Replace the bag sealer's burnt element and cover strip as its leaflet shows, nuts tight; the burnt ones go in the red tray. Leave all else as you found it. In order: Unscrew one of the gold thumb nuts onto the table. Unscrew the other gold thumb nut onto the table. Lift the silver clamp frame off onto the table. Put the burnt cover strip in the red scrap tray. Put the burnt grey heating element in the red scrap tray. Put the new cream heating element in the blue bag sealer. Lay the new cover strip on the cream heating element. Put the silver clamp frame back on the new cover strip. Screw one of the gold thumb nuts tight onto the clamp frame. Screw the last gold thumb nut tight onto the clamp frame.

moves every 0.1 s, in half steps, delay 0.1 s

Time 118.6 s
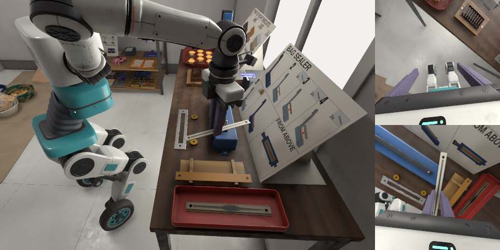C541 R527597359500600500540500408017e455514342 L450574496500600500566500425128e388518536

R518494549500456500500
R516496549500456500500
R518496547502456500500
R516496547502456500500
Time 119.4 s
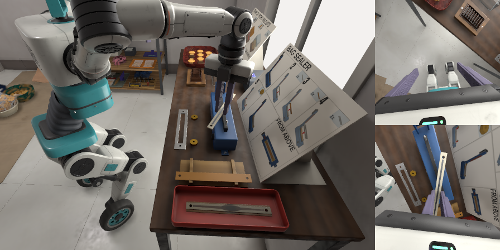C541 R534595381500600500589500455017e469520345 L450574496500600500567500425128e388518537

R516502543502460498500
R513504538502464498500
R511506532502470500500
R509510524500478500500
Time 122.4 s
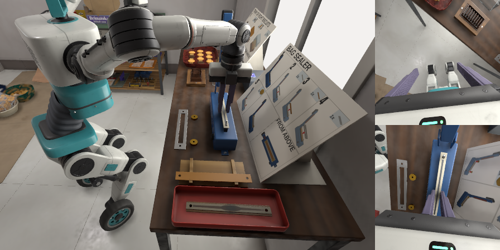C541 R539606394500600500600500496027e480527349 L450574496500600500567500425128e388518537

hold
hold
R500494500
R500484500
R496474496500504500500
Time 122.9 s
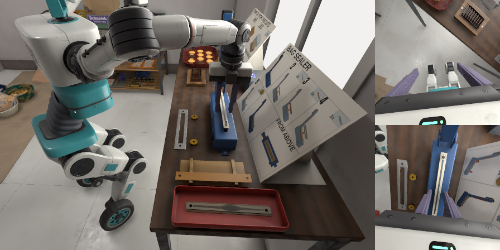C541 R539605394500600500600500496038e480527349 L450574496500600500567500425128e388518537

R490472490500508500500
R479476479500518500500e472482487
R467482465500530500500
R456486456500540500500
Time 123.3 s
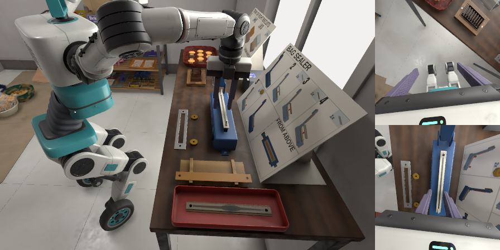C541 R535599391500600500599500485038e476524348 L450574496500600500566500425128e388518537

R448494448500548500500
R450498444500550502500
R456500440500550502500
R466500435498550502500
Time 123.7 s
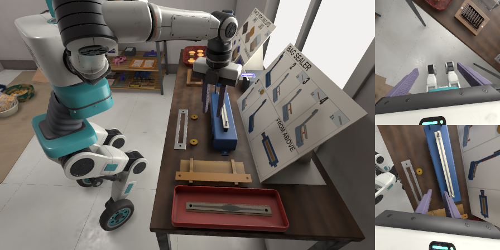C541 R525598379500600501588500452038e463520341 L450574496500600500566500425128e388518537

R474500433498550502500
R482500431498550500500e459498485
R489500428498550500500e467506483
R495500424500550502500e476502491
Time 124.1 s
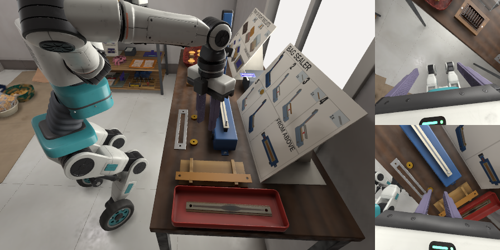C541 R520598364501600500563500422038e451517338 L450574496500600500567500425128e388518537

R501500422500550502500e484510489
R505502422498552500500e489516484
R507510422498550500500
R507522426498548500500
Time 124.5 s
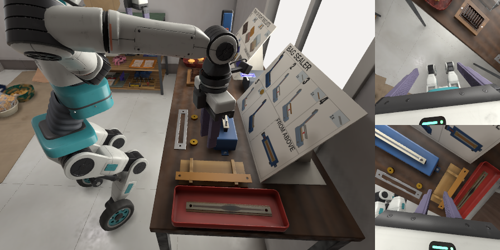C541 R520598347500600501528501404038e447520334 L450574496500600500566500425128e387518537

R506536432498544500500
R504544446498534500500
R503548466498520500500
R503542484498510500500
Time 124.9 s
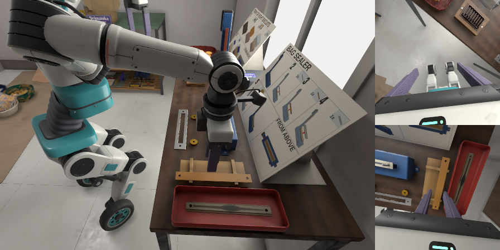C541 R521607334500600501499501400038e448522333 L450574496500600500566500425128e387518537

R502532494
R500520498500502498500
hold
hold
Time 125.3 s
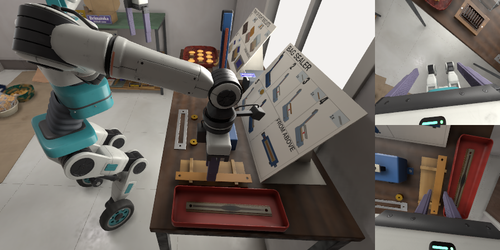C541 R522613332500600500495500400038e450524333 L450574496500600500567500425128e387518537

hold
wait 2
R498508500
R496518502
R498526502
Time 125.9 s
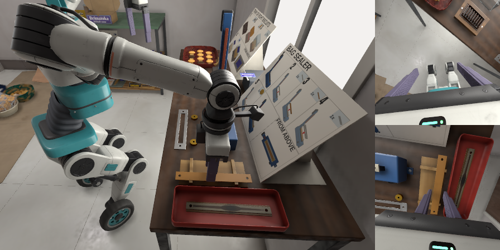C541 R521614332500600500495500400038e450523333 L450574496500600500567500425128e388518537

R500526500500498500500
R500522500
R498516500
hold
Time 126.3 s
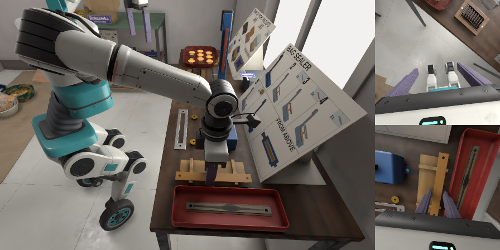C541 R521619332500600500496500400038e451525332 L450574496500600500566500425128e388518537

hold
hold
hold
hold
R500500500500500500478
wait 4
